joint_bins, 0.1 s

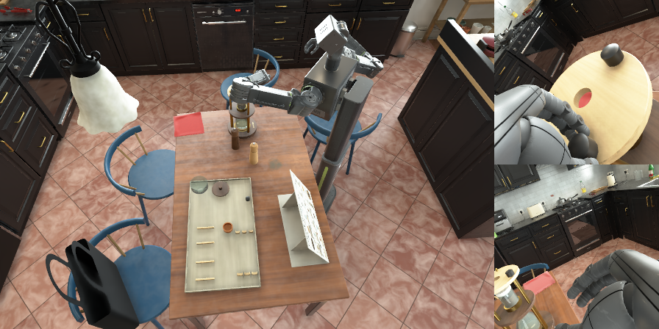R joints -49 43 67 130 120 -67 22, 301 -343 448, 8 86 -50, 100 -9 0, 27, tips 13 20 105, 18 59 106, 3 59 106, -11 60 102, -23 61 92. L joints 112 38 -122 129 52 -68 102, 460 100 346, 0 0 -100, -100 2 0, 21, tips 13 -20 105, 20 -53 106, 6 -55 105, -8 -34 56, -18 -33 50. Torso joints 863. Base. Camera -268 1220 1516, 32 -49 -81, -84 -55 0

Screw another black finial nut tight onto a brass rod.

128 128 128 128 128 128 128 86 128 128 128 128 128 128 128 128 128 128 128 128 128 128 128 128 128 128 128 128 128 128 14 128 122 126 127 130 127 128 130 127 128 128 127 128 128 128 128 128 128 128
